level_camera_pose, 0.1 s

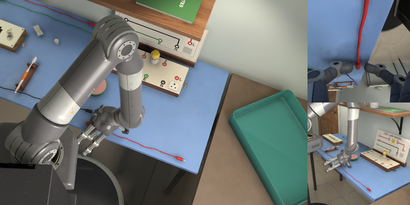R -113 1401 532, -59 80 14, -35 -10 -93, 24, tips 0 -25 157, 30 125 157, 0 22 160, -30 125 157. Base. Camera 1410, 10 90 42, 99 -11 0
R472850383441580514465490407024t500500500i500500500m500500500r500500500 B500500500

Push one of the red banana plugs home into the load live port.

R472851383441580514465490407022t500502501i500500501m500498500r500500501
